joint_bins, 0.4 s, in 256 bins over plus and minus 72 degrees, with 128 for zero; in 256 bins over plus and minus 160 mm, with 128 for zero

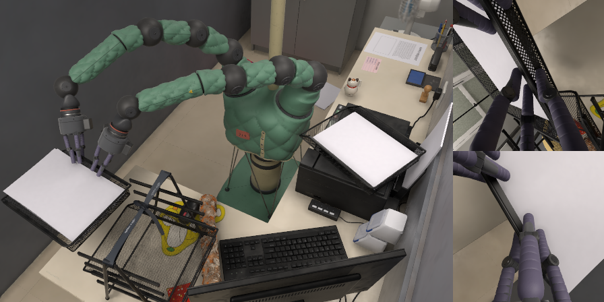R joints 21 37 11 50 18 55 -127, 746 -384 969, 51 37 -78, 84 -5 53, 21. L joints -37 70 12 25 -31 46 129, 750 -290 970, 61 -26 -75, -77 4 -64, 21. Torso joints 111. Camera 1233 501 1948, -57 -35 -75, -48 88 -4

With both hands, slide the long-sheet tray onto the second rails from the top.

128 129 128 127 128 128 128 0 128 130 126 127 129 129 127 1 128
